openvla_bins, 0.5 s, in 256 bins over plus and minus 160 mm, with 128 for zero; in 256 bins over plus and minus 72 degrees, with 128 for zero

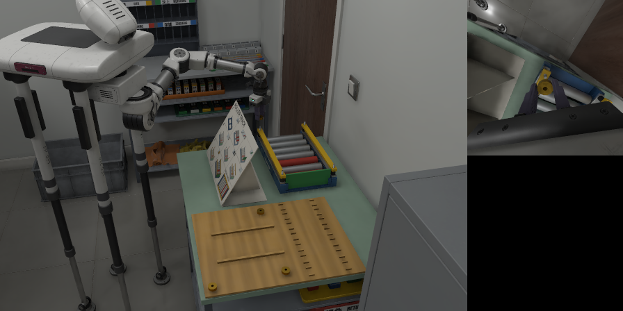R 124 -186 2145, 2 84 55, 63 -44 64, 28. Base. Camera 1169, -2 -84 -54

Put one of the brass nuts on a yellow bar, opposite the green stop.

129 149 142 128 128 128 44 128 128 128
